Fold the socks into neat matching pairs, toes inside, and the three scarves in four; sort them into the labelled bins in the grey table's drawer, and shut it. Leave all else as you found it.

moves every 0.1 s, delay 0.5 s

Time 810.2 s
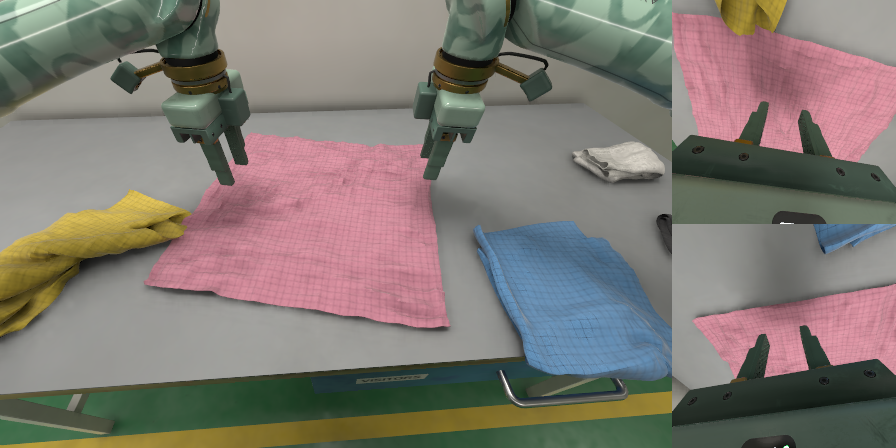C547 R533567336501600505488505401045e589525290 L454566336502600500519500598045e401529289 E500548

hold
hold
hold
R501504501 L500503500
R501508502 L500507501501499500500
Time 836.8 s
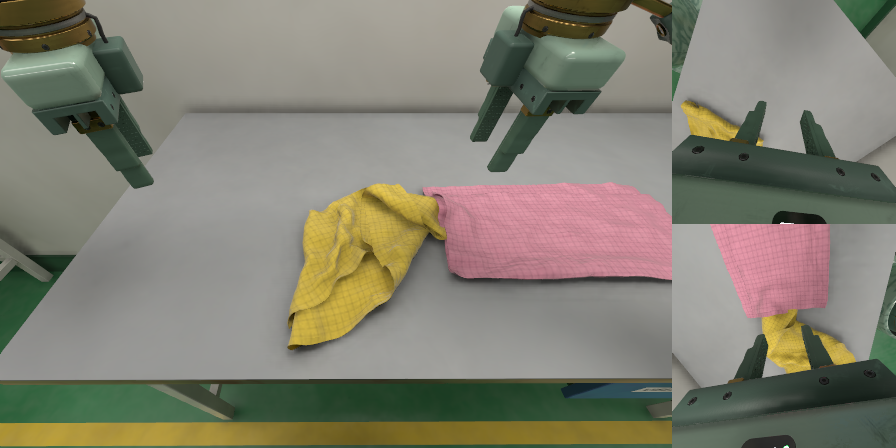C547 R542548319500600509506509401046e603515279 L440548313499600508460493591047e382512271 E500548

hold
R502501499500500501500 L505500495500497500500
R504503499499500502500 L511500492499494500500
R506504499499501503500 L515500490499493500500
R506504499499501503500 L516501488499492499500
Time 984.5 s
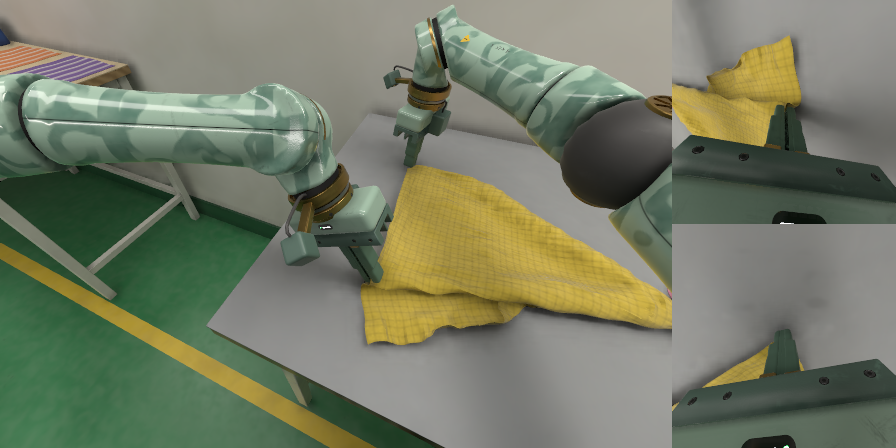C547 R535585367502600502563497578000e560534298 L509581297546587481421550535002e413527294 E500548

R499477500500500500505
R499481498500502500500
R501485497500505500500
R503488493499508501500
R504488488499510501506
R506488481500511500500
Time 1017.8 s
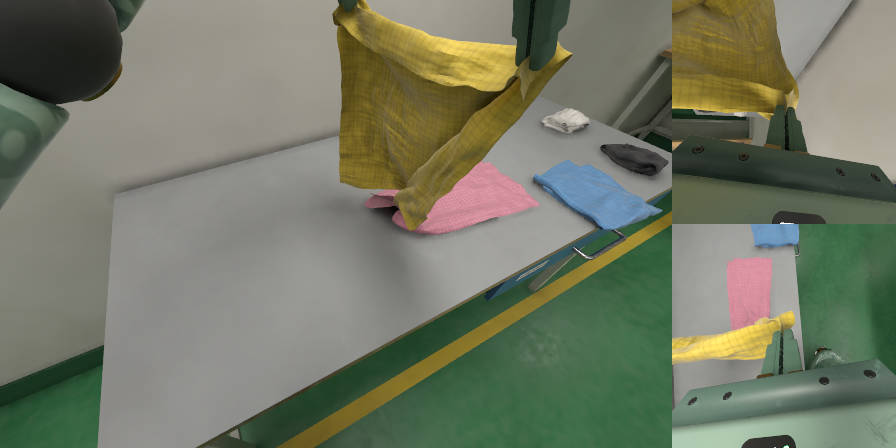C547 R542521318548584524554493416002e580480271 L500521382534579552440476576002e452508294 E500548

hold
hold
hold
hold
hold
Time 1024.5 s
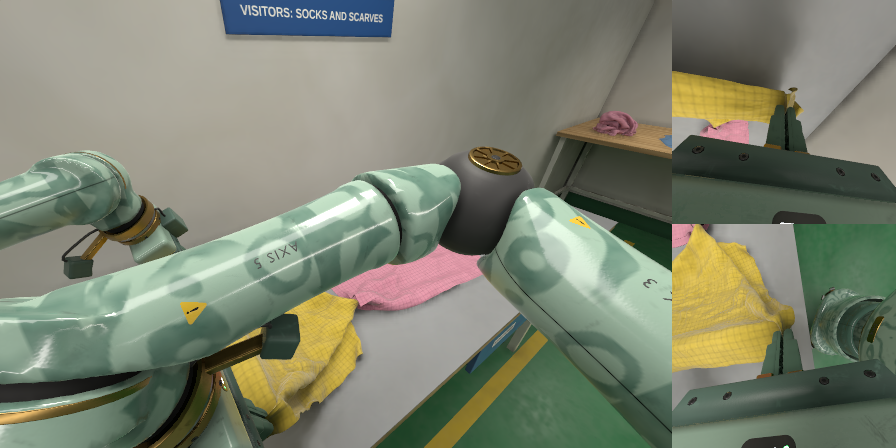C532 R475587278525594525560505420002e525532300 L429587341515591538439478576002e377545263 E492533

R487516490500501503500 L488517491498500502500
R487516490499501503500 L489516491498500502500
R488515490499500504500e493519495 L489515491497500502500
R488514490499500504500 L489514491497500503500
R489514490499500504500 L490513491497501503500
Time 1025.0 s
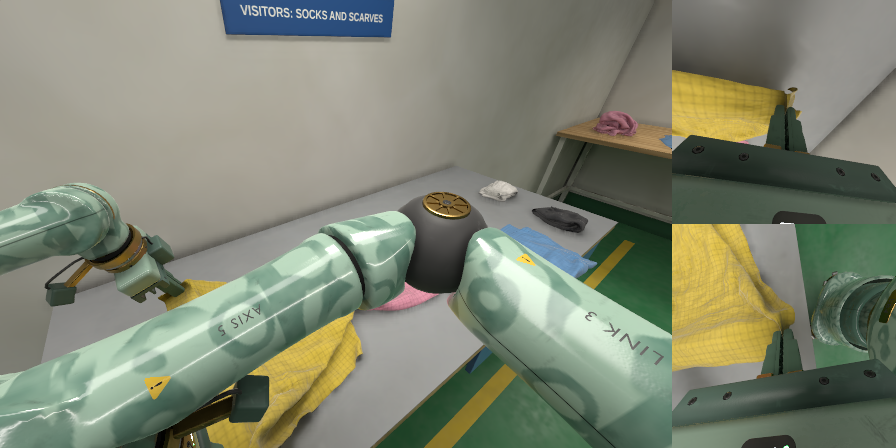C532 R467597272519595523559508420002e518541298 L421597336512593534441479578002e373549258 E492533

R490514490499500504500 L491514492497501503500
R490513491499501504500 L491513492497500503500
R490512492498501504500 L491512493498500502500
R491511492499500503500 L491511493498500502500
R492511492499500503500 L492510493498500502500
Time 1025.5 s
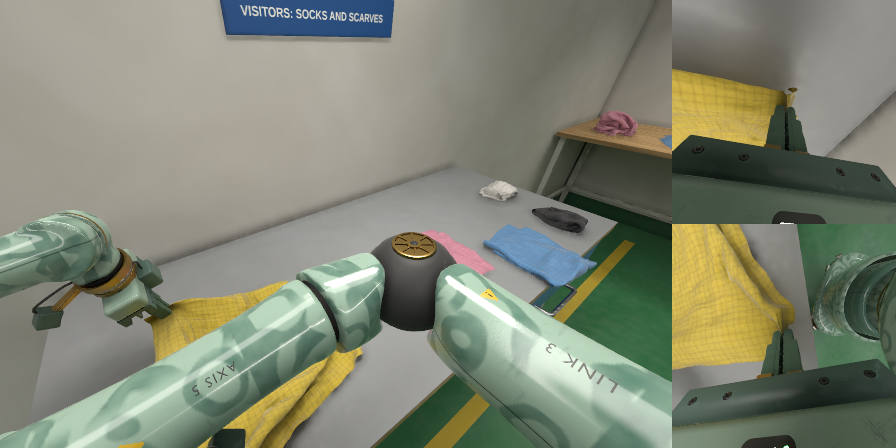C532 R460606266513597522558510419002e513551295 L415606331507595529442481579002e371552254 E492533

R493510493499500503500e498515495 L493509494498500502500
R494508495e499518495 L495508495498500502500
R497504497500500501500 L497505497
R499501498
hold
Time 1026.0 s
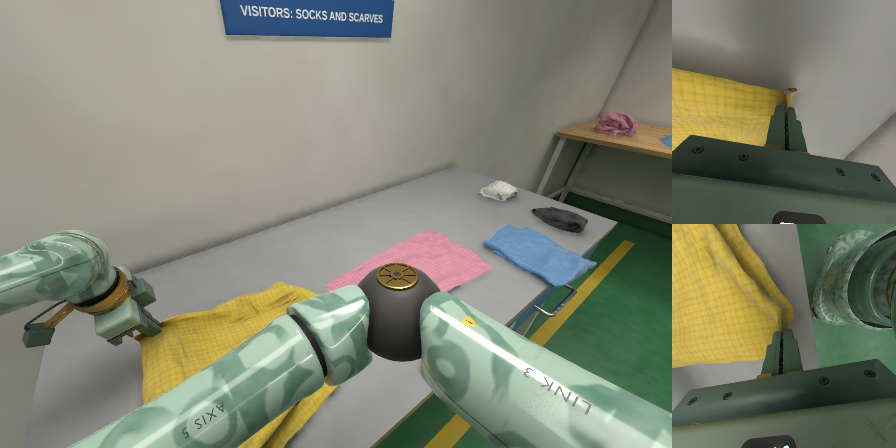C532 R455613262507598520557512419002e511557292 L410614327504597524443482580002e370554252 E492533

hold
hold
E506511
E518533
E529555
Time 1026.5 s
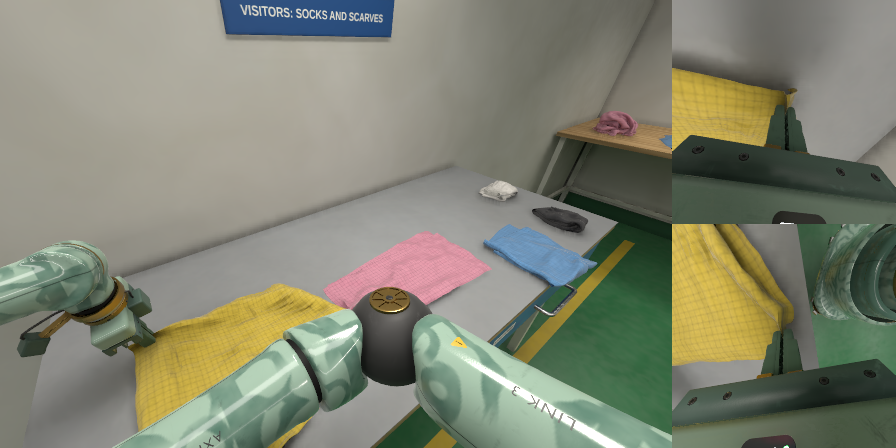C532 R452616260504598519557513419002e511562291 L408617325502598522443483581002e370554252 E492533

E532559
E523543
L500499499
hold
hold
hold
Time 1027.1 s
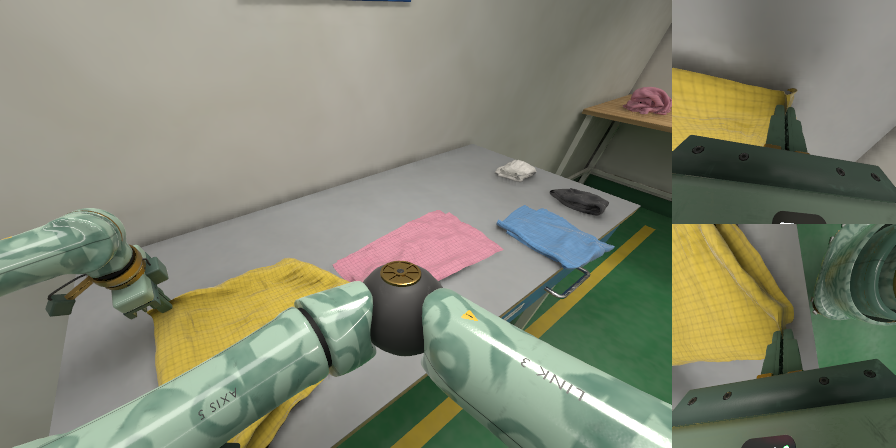C540 R455613265506598518550513414002e516558290 L416613334503598521450483585002e373551263 E497542

hold
hold
R500502500499500501500 L500501500501500501500
R501504501498500502500 L501503500501500502500
R501505503497500502500 L502505499500500503500
R501505503497500501500 L502506498500500503500
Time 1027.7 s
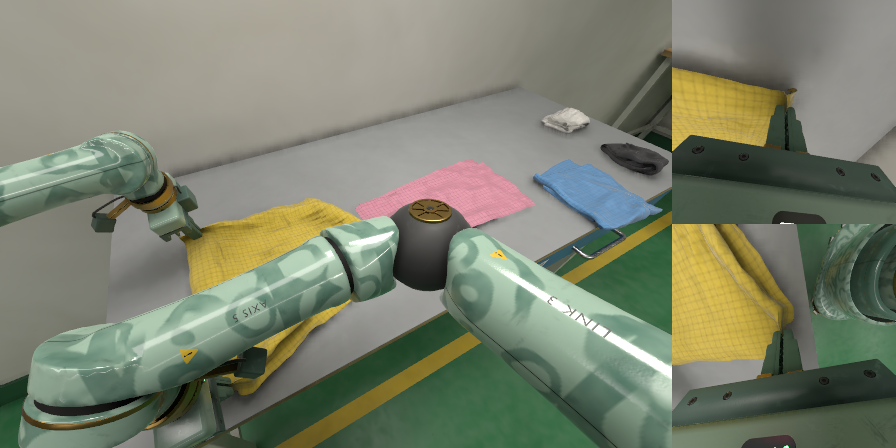C547 R458610269507598518545513411002e520556291 L423610340505598521455483588002e375548272 E500548

R500506503497500501500 L501506497501500503500
R499506504498500502500e505503502 L501505496501500503500
R499506505499500501500e503499502 L502505495
R499505506e501498501 L503505495
R498504505e500499500 L502504494
R498504505e500501500 L503504494
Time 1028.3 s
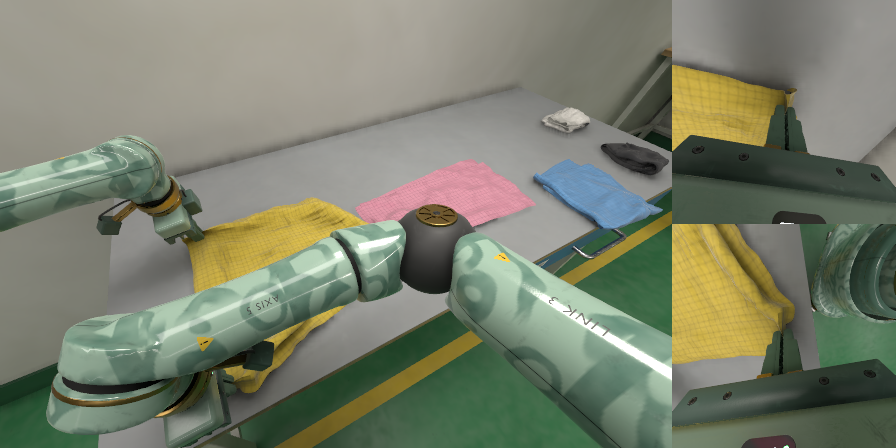C547 R458613270505599513544510411002e523559291 L423613339500598522456480588002e376549273 E500548

R498504505e500501500 L503503494
R498503504 L503502495
L501502497
hold
hold
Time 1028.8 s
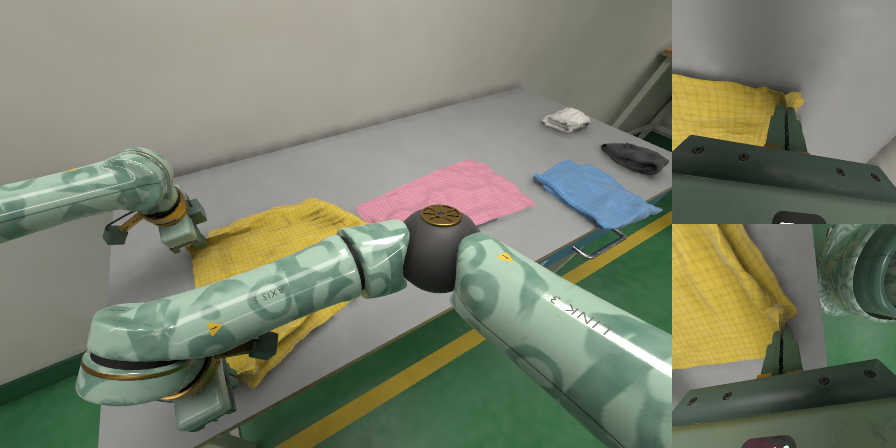C547 R457616273504599512544509411002e524559292 L424616337498597523456479587002e376550273 E500548

R502502498499500500511 L499500501500500500511
R502502497499500500517 L499500502500500500517
R502502497 L499500503
R502500497500500500509 L499499503500500500509
R502499497 L499499502
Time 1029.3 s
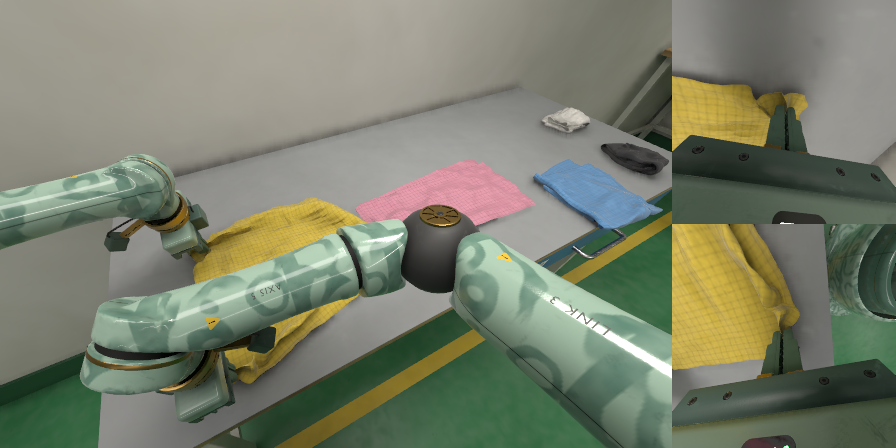C547 R456616274503599512544510411002e523559292 L425616335499597523456479588002e376550272 E500548

R501499497 L499499502
hold
hold
hold
R501490500 L500490499
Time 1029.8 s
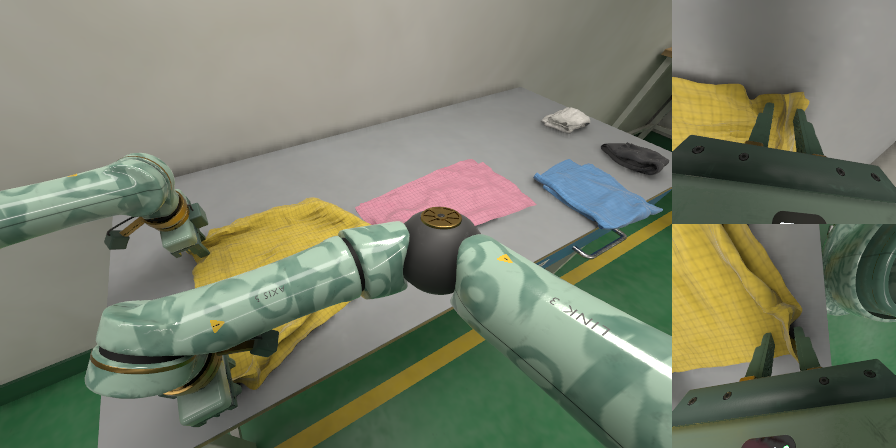C547 R457617273503599511544509411028e524560292 L425617336499597523456479588028e376550273 E500548

R501481500 L500481499e498488500
R502477500 L500476500
R503477500 L501476500
R503479501 L500480500500499500500
R504482502500499500500 L500483500499498500500
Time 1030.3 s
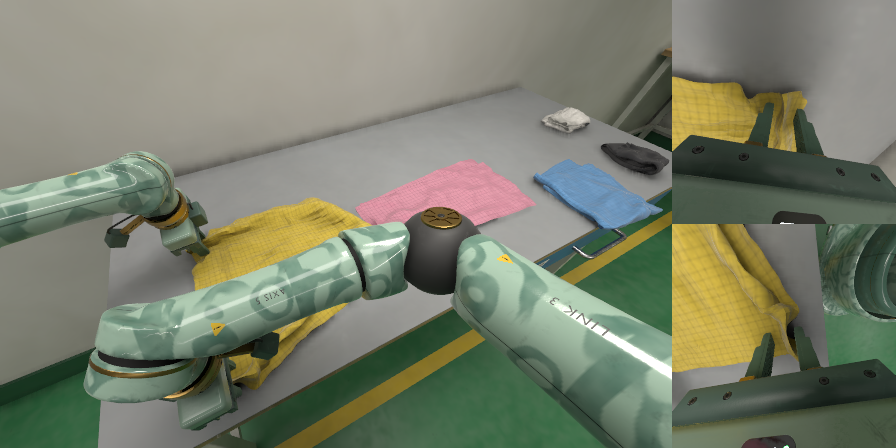C547 R457615273503599511544509411028e524559292 L424615337499597523456479588028e376550273 E500548

R508484503499498500500 L502485501499496500500
R513486505498497500500 L505487503499495500504
R518487508498497500500 L508487506498494500500
R522488510498497500500 L510488508498494500500
R527488512498497500500 L513488511498494500500
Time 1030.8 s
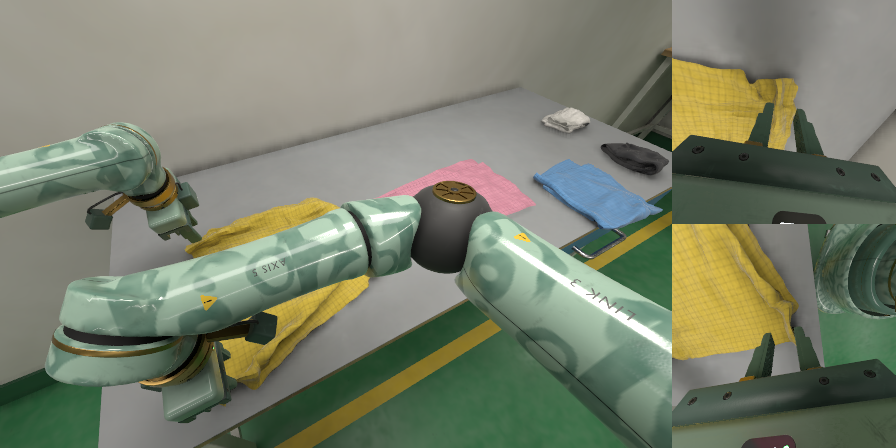C547 R459604273503599511545509411028e525551294 L424604337499597522455479587028e375544273 E500548

R532489514498497500500 L515489512498493500504
R536490516498497501500 L518490514499493500500
R538490517498497501500 L520491515499493500500
R540491518498496500500 L521491515498493500500
R541491519498496500500 L521493515498493499503
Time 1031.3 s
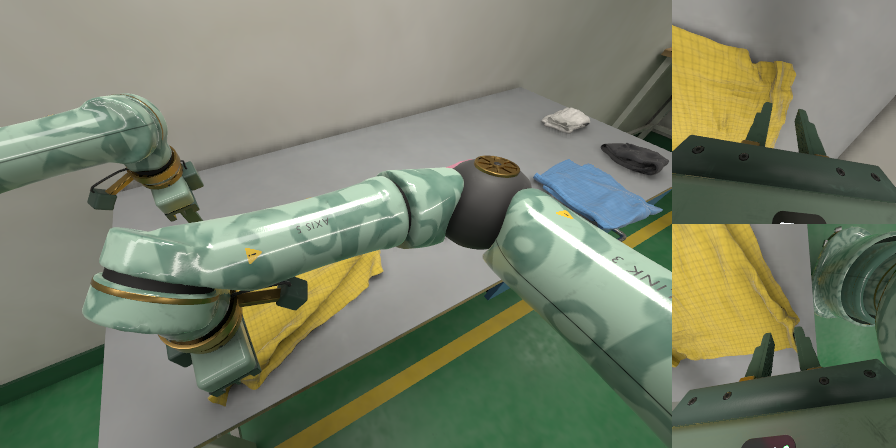C547 R469597278502600508550505413028e537547299 L429597341496598519446482582032e380540279 E500548

R541491519498497500500 L522495514499492499500
R540492518498497500503 L521496513499492500500
R538492516499496500500 L520497511499493500500
R536492515499496500500 L520499509500493499500
R534491514500497499500 L519500508500492499500
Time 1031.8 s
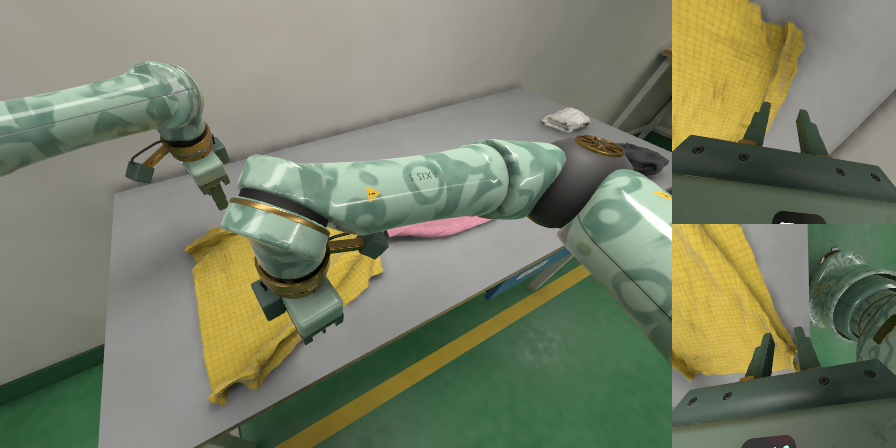C547 R491592288500600503555502417028e562544302 L440592349495599515435486574039e393537289 E500548

R534491513500497499500 L519499508501492499500
R534492512500497500500 L519499508501492499500
R534493511501497500500 L518499508501492499500
R534493510501497499500 L518499508501493499500
R533493509500497499500 L518499507501493499504
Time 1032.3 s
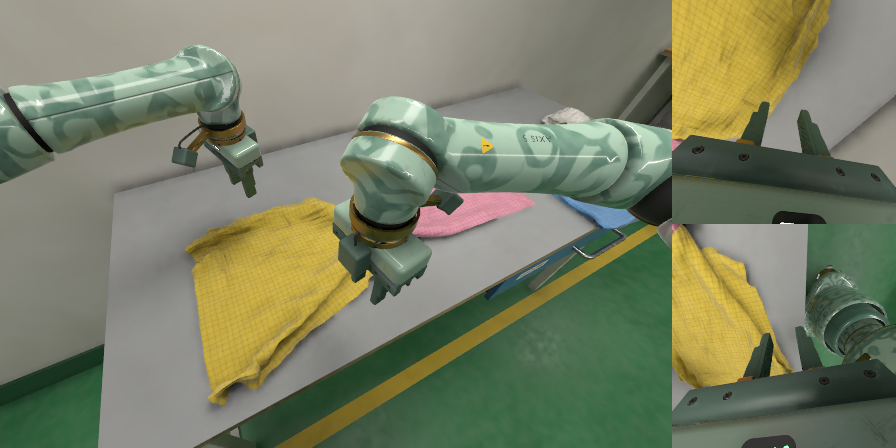C547 R511587297500600501561501421031e584540297 L451591356494599512424487564039e405535296 E500548

R532494508500497500500 L517500506501493499500
R532494508500497500500 L517500506501493499500
R531494507 L517499506500493499500
R530495507500498499500 L516499505500494499500
R528496506501497499500 L515500504501495499500
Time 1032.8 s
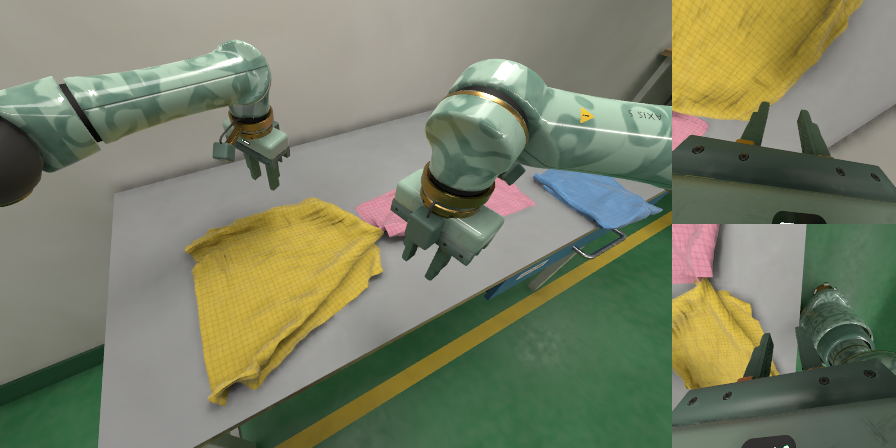C547 R530583304500600501566500424031e601536288 L461591360493599512415488552039e416535300 E500548

R526496505501498500500 L514500504501494499500
R524496504500498500500 L513499503501495499500
R523497504500498500500 L512499503501495500500
R520497504 L511499503500496500500
R517497503500499499500 L510499502500497499500
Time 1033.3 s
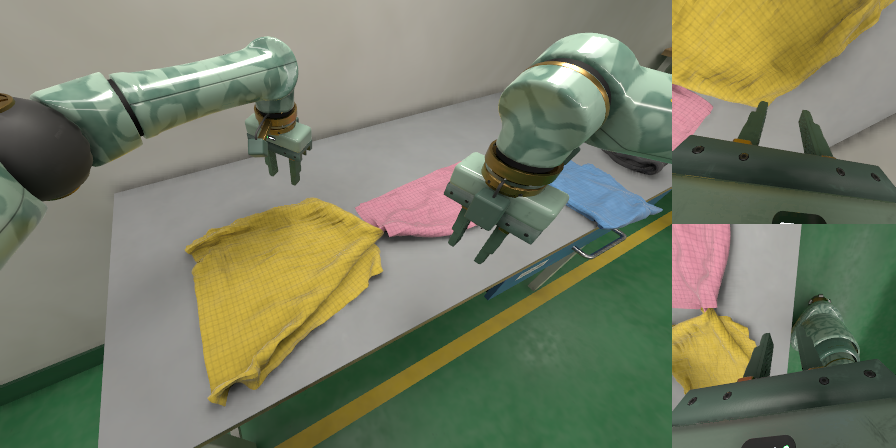C547 R547580308500600500569500428031e613533278 L470591364494599512409489541043e427535302 E500548

R510498502 L506500501
L501500500500499500500
R499500500501500500500
hold
R500499499
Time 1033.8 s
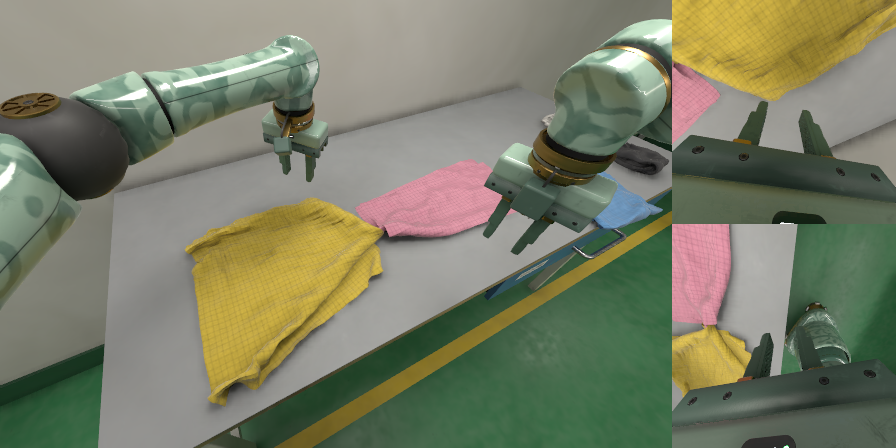C547 R559579310500600500572500430031e620532270 L477591366494599512406490533043e435535302 E500548

hold
L499499499
L498499499 B500499500
L497499499 B501497500
L497499499 B501496500
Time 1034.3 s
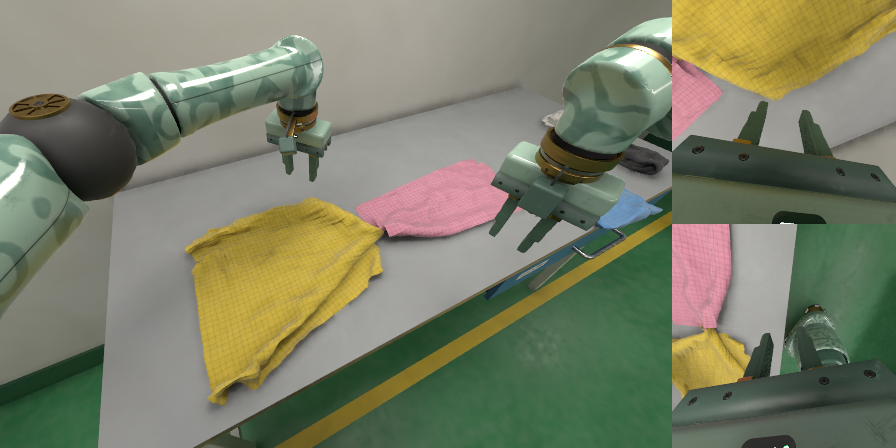C547 R560579311500600501572500430031e620532270 L477591366494599512406490532043e436535302 E500548

L497500499 B501495501
L495499498 B501494501
L493499498 B501493501
L493499498 B501493500
L492500498 B502492500
L491499498 B502490501
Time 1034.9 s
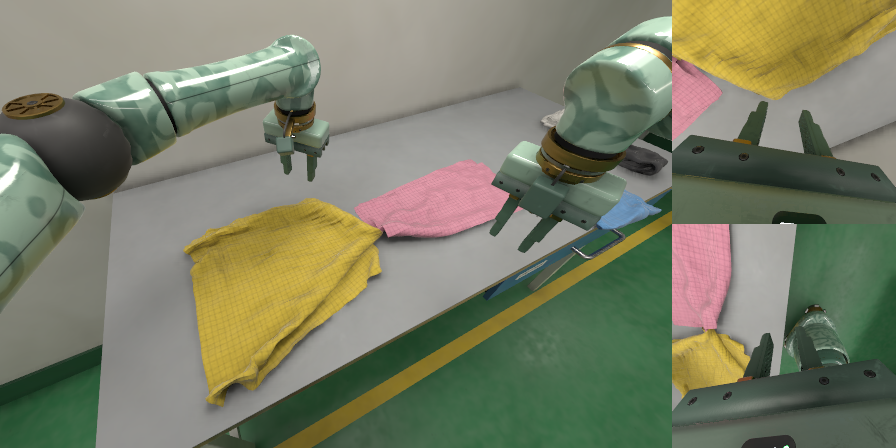C547 R560579311500600501572500430031e620532270 L476591365494599512406490532043e434535302 E500548

L491500498500501500500 B502489501
L491499497 B502489501
L489499497 B503488501
L488499497 B503487501
L489500497e487496497 B503487501
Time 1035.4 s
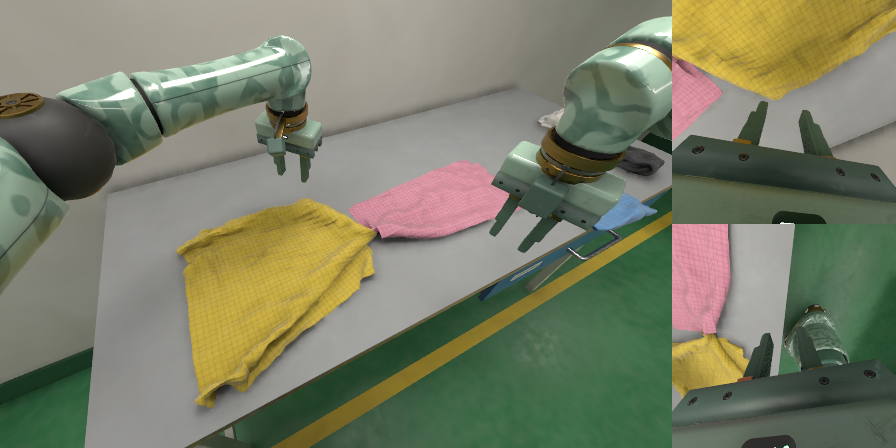C547 R560579311500600501572500430031e621532270 L472591365494599512406490532043e430535302 E500548

L488499497 B503486501
L486499497 B503486501
L486500497 B503485501
L486500496500501500500 B503485501
L487499496 B503484501
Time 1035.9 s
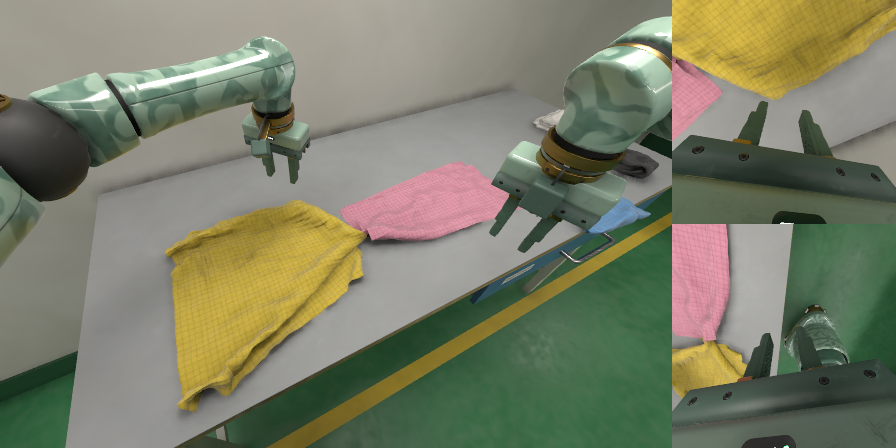C547 R560579310500600501572500430031e621532270 L466591363494599512406490533043e423534301 E500548

L486499497 B503484501
L485499497 B503484502
L485499497 B503484502
L485499497 B503483501
L486500496 B504483501
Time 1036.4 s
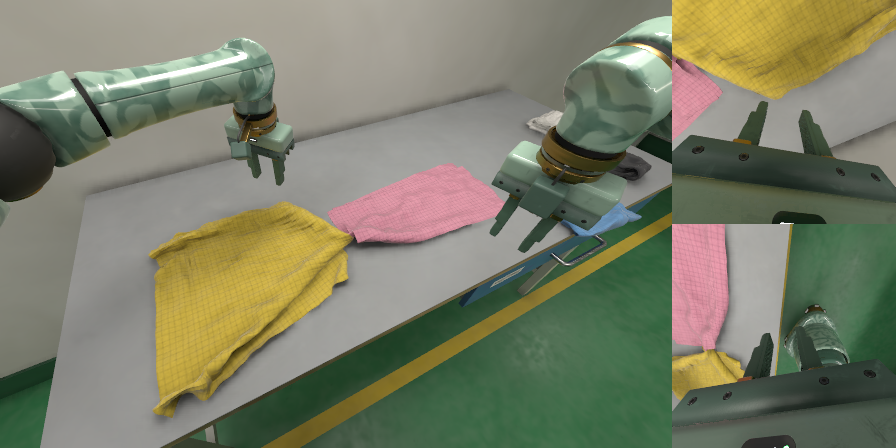C547 R560579310500600501572500430031e621532270 L459591362494599512406490533043e416534299 E500548

L486500496500501500500 B504484501
L485500497 B503484501
L485499497 B503484502
L486498497 B503484502
L486499497 B503484501
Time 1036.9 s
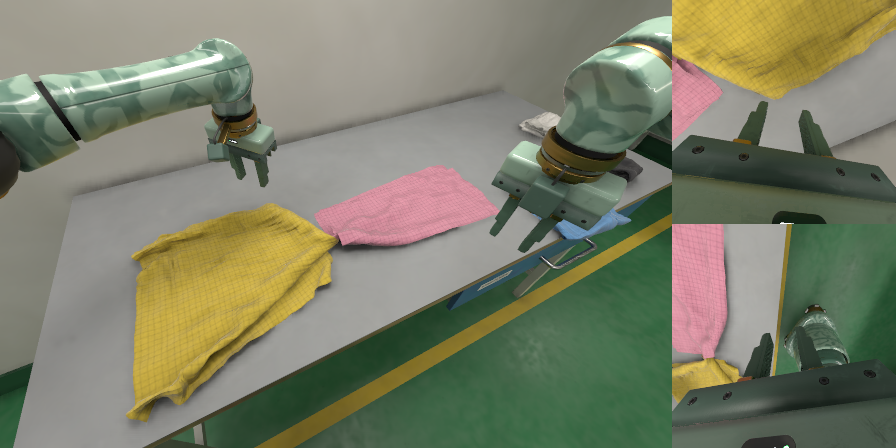C547 R560579310500600501572500430031e621532270 L451591360494599512406490533043e409534297 E500548

L486500497 B503485501
L487500497 B503486501
L487499497 B503486501
L488499497500501500500 B503486501
L489499498 B503487501
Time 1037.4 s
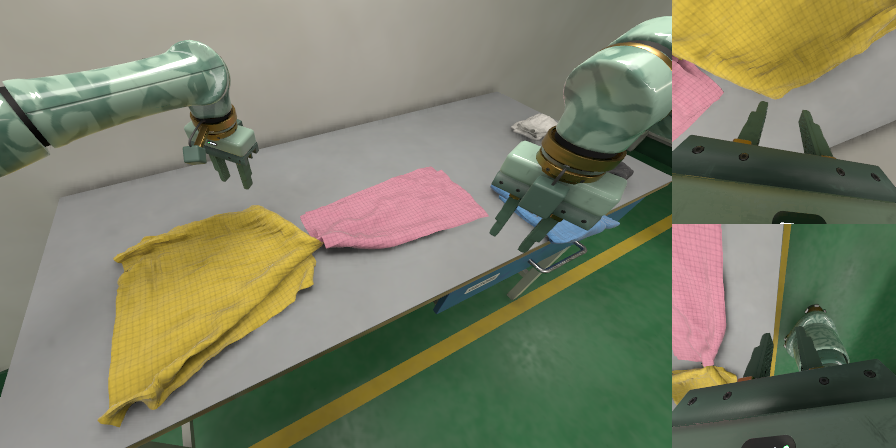C547 R560579310500600501572500430031e621532270 L443591359494599512407490534043e402534294 E500548

L489500498 B502488501
L489500498 B502489501
L491499497 B502489501
L492499498 B502490501
L492499498 B502491501
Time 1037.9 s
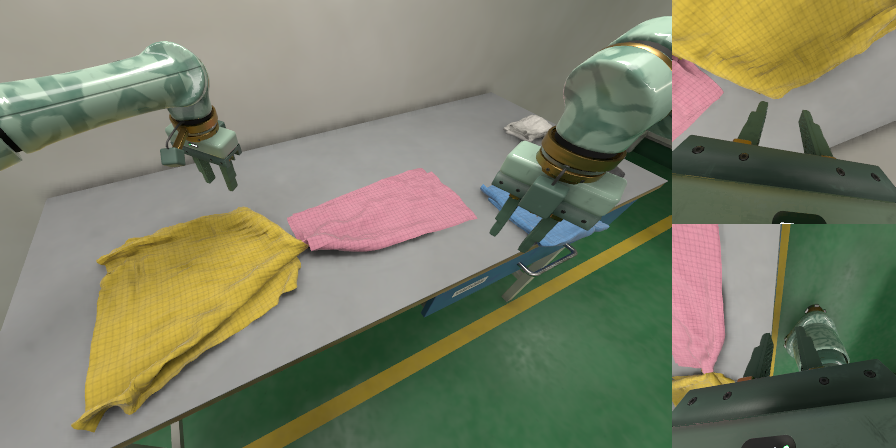C547 R560579310500600501572500430031e621532270 L436591357494599512407490535043e397535292 E500548

L492499498 B502492500
L493500498 B502493500
L495500499 B501494501
L496499499 B501495501
L496499498 B501496500
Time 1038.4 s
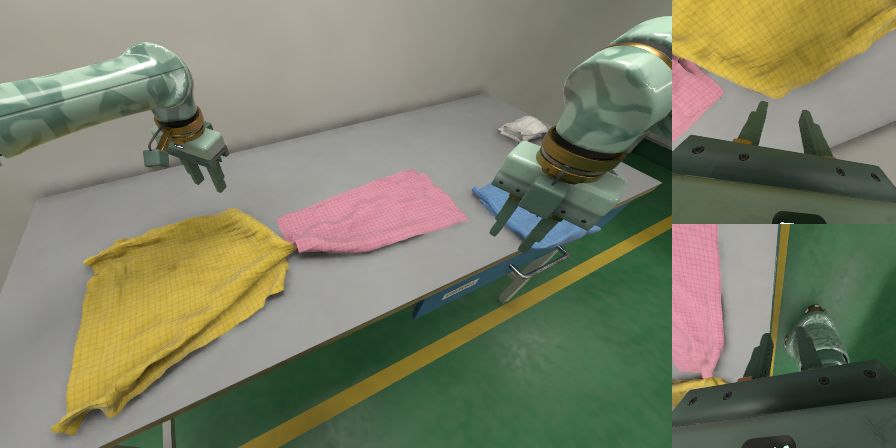C547 R560579310500600501572500430031e620532270 L430591357494599512407490535043e393535290 E500548

L497499499 B500497500
hold
L499499499
hold
hold
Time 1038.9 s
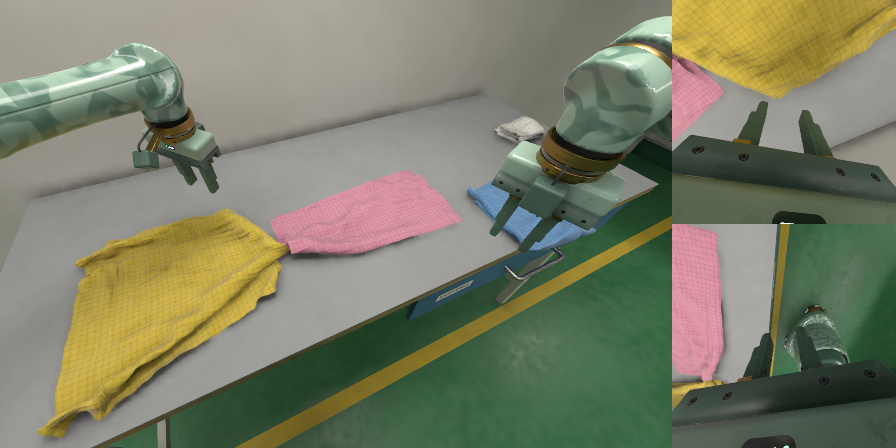C547 R560579311500600501572500430031e620532270 L427591356494599512407490535043e391535288 E500548

hold
hold
R500501500 L500498499
R500504500e500508502 Le499502501
R500508499e501514503 Le497504501
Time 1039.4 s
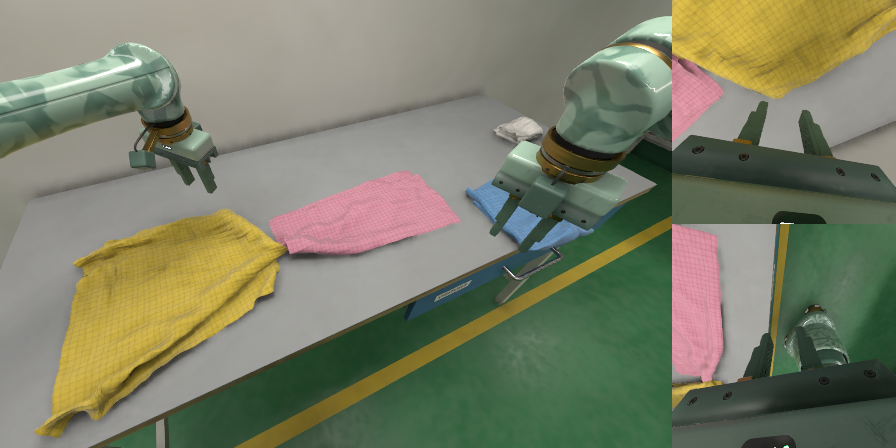C547 R560579310500600501572500430031e620532270 L427591356494599512407490535043e391535288 E500548

R500512500e501517504 L500499500e496506502
R500514500e501519504 Le496507502
R500516499e501521505 Le496508503
R501517499e502523505 Le496508503
R501518500499500500500e502524506 Le496510504
R500519500e502524506 Le496510504
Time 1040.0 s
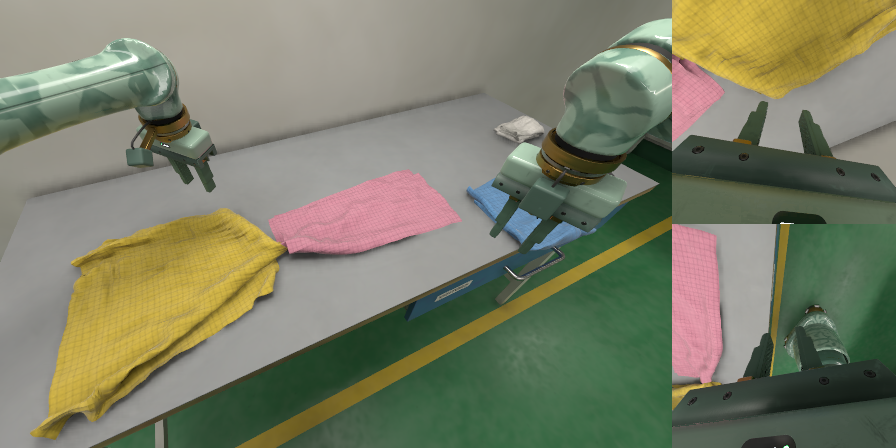C547 R560579309500600501572500430031e621535269 L427588354494599512407490535043e390534287 E500548

R500519499e502524506 Le496510504
R500518499e502524506 L500499499e496510504
R500517499e502522506 Le497509504
R500515499e501520505 Le498508503
R500512499e501517504 Le499507503
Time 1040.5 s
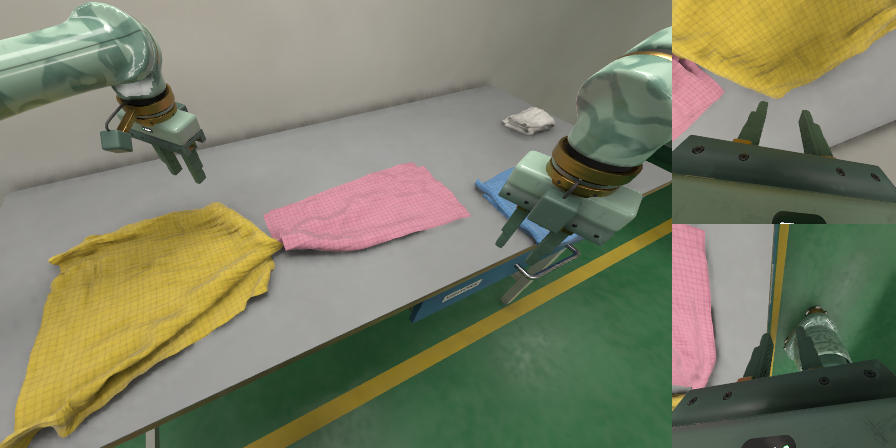C547 R560579304500600500572500430031e622537267 L427578349494599512407490535043e388529284 E500548

R500509499e501513503 L500500499e499506503
R500507499e501510502 Le499505502
R500503499501500499500e501507501 L500501500
hold
R500500499500500500500
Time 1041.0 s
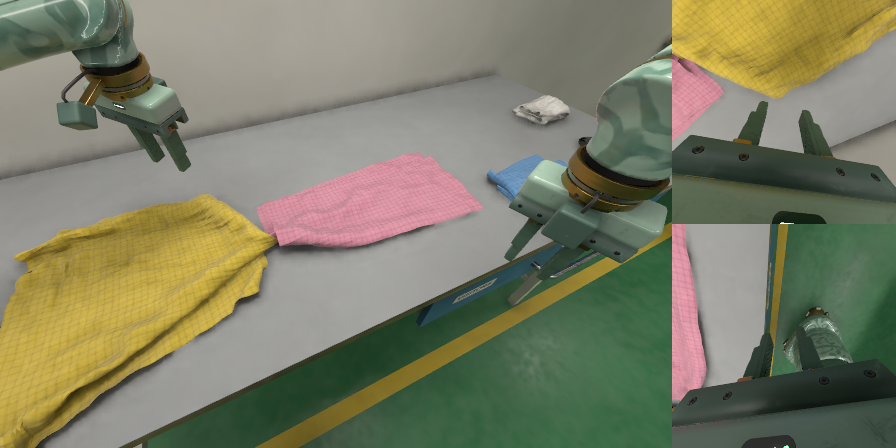C547 R560578298500600500572500430031e623538263 L427567343494599512407490535043e386523280 E500548

L500500500
hold
hold
R493499499 L502501500500501500500
R486499499500501500496 L505503502500501500497
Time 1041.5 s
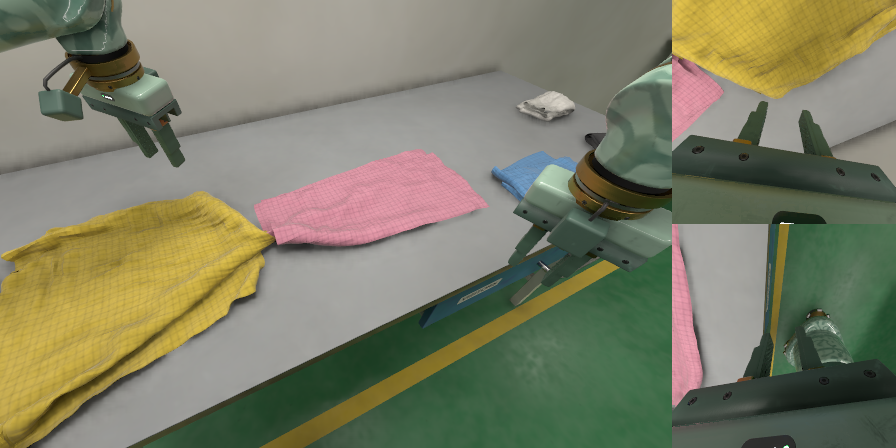C547 R560577296501600501572500430031e623539263 L427565342494599512407490535043e386522279 E500548

R482499500 L506504503499501500500
R480499500500501500500 L506504503499502500496
R478499500500502500500 L507504503500502500500
R476499500500502500495 L508505503500503500497
R475499500499502501500 L508506503499503500500
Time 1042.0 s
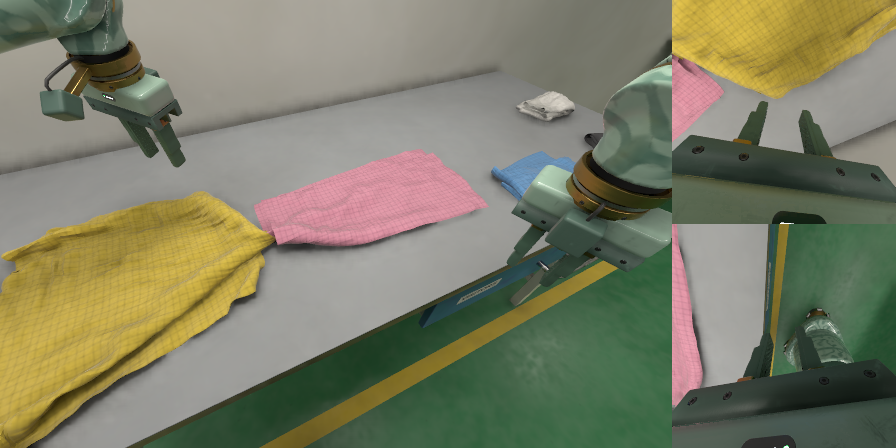C547 R558577296500600501571500430028e621539265 L427565342494599512407490536043e386522280 E500548

R474499500499502501500 L508506504499502500496
R473499500500502500500 L508506504499502500500
R472499500500502500495 L508506503499503499496
R471499500500502500500 L508506503500503499500
R470499500500502501500 L508507504500503500496
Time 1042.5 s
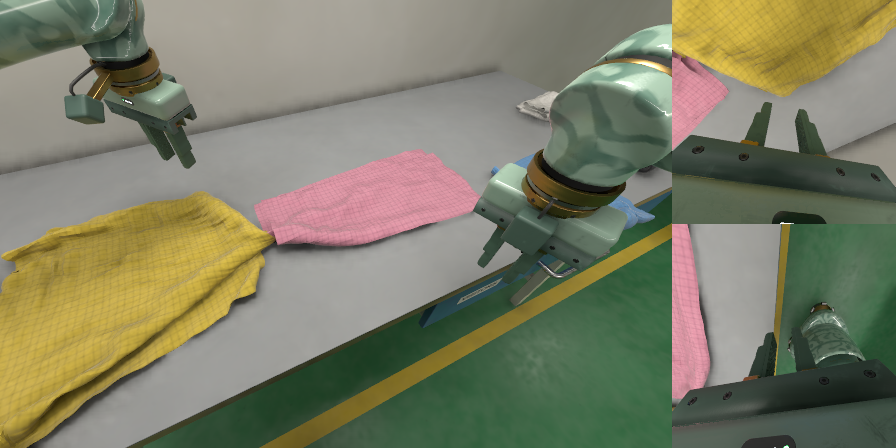C547 R546577296501600501569500428022e612540276 L431568344495599511409491540033e390523282 E500548

R469498500500502501500 L507507504499503500500
R469499500500503500494 L507507503499503500496
R469499500500503500500 L507507503499503500500
R469499499500502501500 L506508503499503500495
R469499500500502501500 L506508502499504500500
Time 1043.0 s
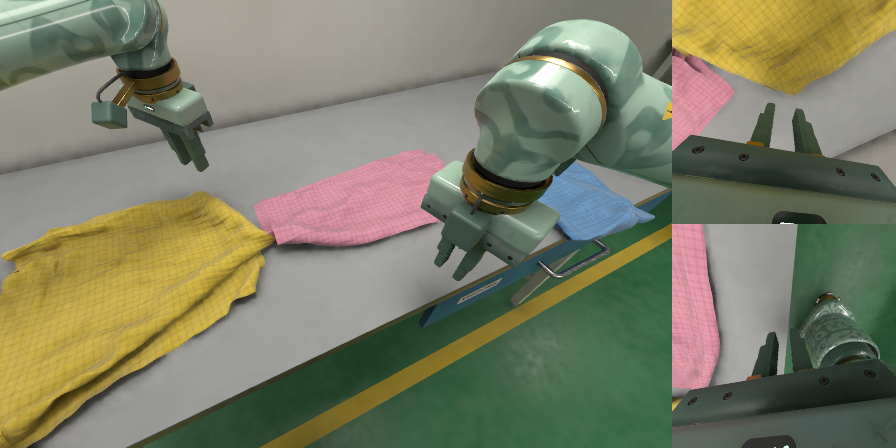C547 R530577297501600500566500425017e598541287 L436571347496599510411492544021e394526285 E500548

R468500500500502500497 L505508502499504500497
R469500499500503500500 L504508502499503499500
R469499499500503501500 L504508501499503499500
R470499500500502501500 L504508500500503500500
R470499500500502501494 L503508500500503500492
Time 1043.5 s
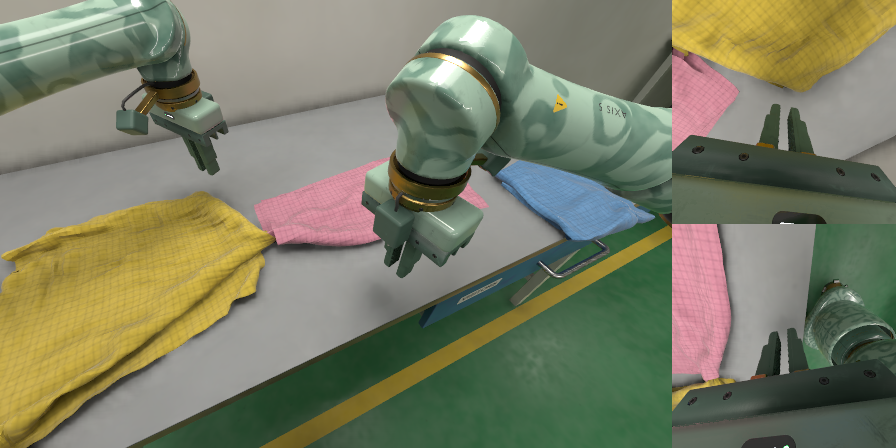C547 R513576297500600500562500422011e581541295 L439576349496600507414493550012e397528288 E500548

R471499500500502500500 L501508500499503500500
R472500499500502500500 L500507500499503500500
R473502499 L500507499
R474504500 L500507499
R475506500e476508498 L500507499
